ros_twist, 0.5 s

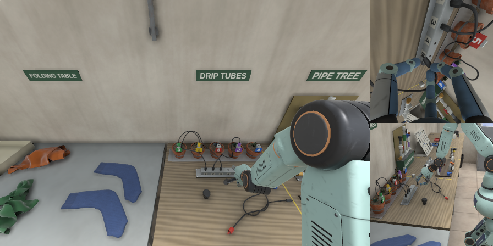R 508 -80 916, 69 -13 -71, 69 -17 70, 18, tips 0 -34 146, 7 2 145, -9 3 145. Base. Camera 60 210 1550, 82 0 -58, 0 -100 0

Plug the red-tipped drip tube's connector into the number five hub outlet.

twist: {linear: {x: 0.037, y: -0.014, z: -0.005}, angular: {x: -0.06, y: -0.10, z: 0.08}}
gripper: {position: 0.003}
thumb: {thumb_x: 0.000, thumb_y: 0.000, thumb_z: 0.000}
index: {index_x: 0.000, index_y: 0.000, index_z: 0.000}
middle: {middle_x: 0.000, middle_y: 0.000, middle_z: 0.000}
cmd_vel: {linear: {x: 0.000, y: 0.000}, angular: {z: 0.000}}
